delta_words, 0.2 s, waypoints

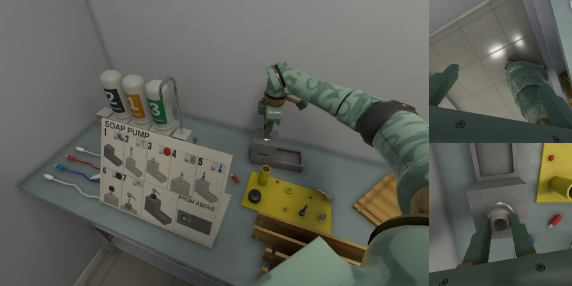R 189 503 554, 1 100 0, -14 0 -99, 27. L -556 294 112, 0 100 0, 87 0 49, 110. Base. Camera 655, 0 72 70, 100 0 0

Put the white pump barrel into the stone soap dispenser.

R down 1 open 10 L right 0 B500500500
